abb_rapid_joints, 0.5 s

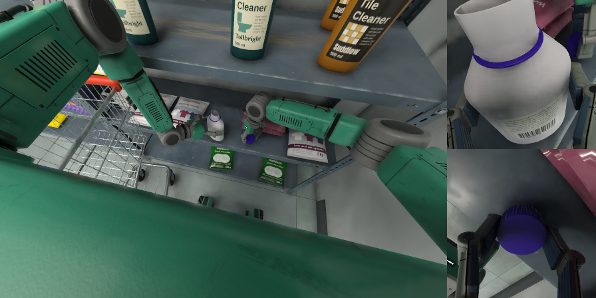R joints 64 8 87 70 -112 -76 32, 508 -22 33, -1 0 -100, 57 -82 0, 46. L joints 94 10 9 104 -50 68 -16, 507 140 94, 65 -68 -35, -72 -69 0, 87. Torso joints 173. Base. Camera 107 16 640, 46 11 -88, 22 -97 0
T_ROB_R: MoveAbsJ [64.4,7.7,86.7,70.3,-112.2,-75.6,31.5], vmax, fine, tool0;
T_ROB_R: g_MoveTo 46.3;
T_ROB_L: MoveAbsJ [94.1,10.4,9.4,104.2,-49.5,68.0,-15.5], vmax, fine, tool0;
T_ROB_L: g_MoveTo 86.8;
Set_torso [173.0];
Set_base [0.0,0.0,0.0];

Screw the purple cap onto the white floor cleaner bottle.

T_ROB_R: MoveAbsJ [66.5,12.2,82.5,87.6,-113.1,-77.3,8.9], vmax, fine, tool0;
T_ROB_R: g_MoveTo 36.6;
T_ROB_L: MoveAbsJ [93.8,10.9,9.1,108.2,-49.0,71.0,-18.8], vmax, fine, tool0;
T_ROB_L: g_MoveTo 77.2;
Set_base [0.0,-0.1,0.0];
